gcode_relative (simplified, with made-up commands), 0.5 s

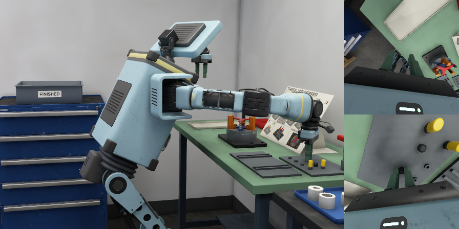R 568 -453 26, 0 0 -100, -80 -60 0, 15. L 455 359 306, 0 0 -100, 49 -87 0, 38. Base. Camera -570 -1829 487, 36 92 -17, 93 -36 1

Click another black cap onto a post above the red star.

T1 G91 G1 X-1.0 Y4.8 Z107.3 A0.0 B-0.1 C0.3 S6.7
